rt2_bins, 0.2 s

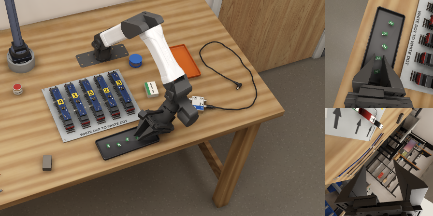R 297 -360 127, 74 47 -49, -6 76 64, 75. L 475 271 22, 7 -57 -82, -99 -11 0, 22. Camera 1419 -242 1541, -53 33 -78, 42 90 10

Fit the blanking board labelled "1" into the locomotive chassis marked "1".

0 128 128 128 128 128 128 0 129 127 133 123 126 128 255
